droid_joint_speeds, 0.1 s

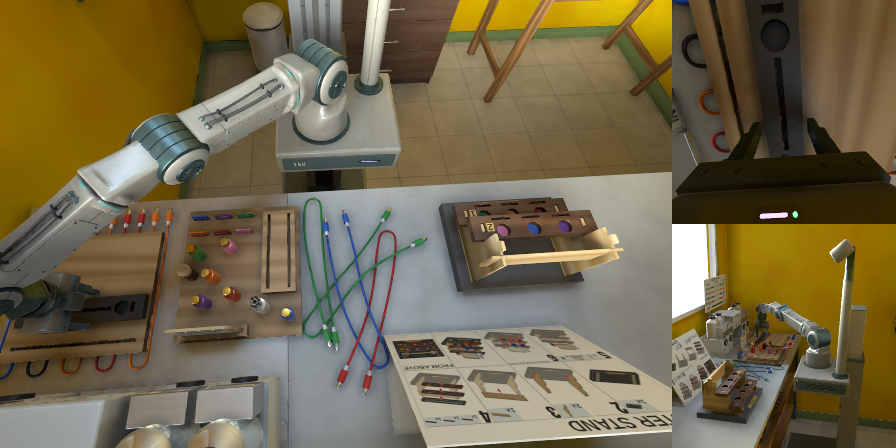R joints 43 73 -20 32 17 75 36, 546 -544 42, -1 -5 -100, -100 -2 1, 66. Torso joints 501. Base. Camera 669 1 740, -40 3 -92, 6 100 1

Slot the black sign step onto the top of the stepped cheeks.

[0.02, 0.11, 0.01, -0.11, 0.00, 0.00, 0.02, 0.40, 0.000, 0.000, 0.000, 0.00]
